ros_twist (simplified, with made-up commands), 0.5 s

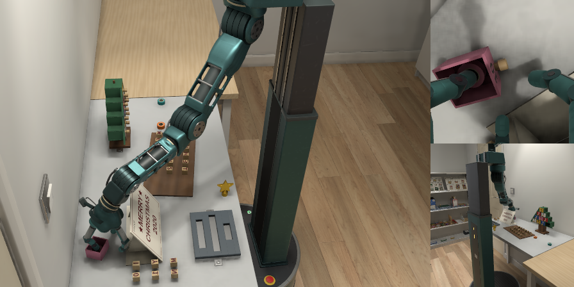R 528 348 30, 0 0 -100, -95 -30 0, 69, tips 0 -43 152, 37 22 152, -37 21 153. Base. Camera 421 1322 1228, -16 -75 -64, -98 17 4

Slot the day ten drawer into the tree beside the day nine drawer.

twist: {linear: {x: 0.000, y: 0.000, z: 0.039}, angular: {x: 0.00, y: 0.00, z: 0.00}}
gripper: {position: 0.069}
thumb: {thumb_x: 0.000, thumb_y: 0.000, thumb_z: 0.000}
index: {index_x: 0.000, index_y: 0.000, index_z: 0.000}
middle: {middle_x: 0.000, middle_y: 0.000, middle_z: 0.000}
cmd_vel: {linear: {x: 0.000, y: 0.000}, angular: {z: 0.000}}
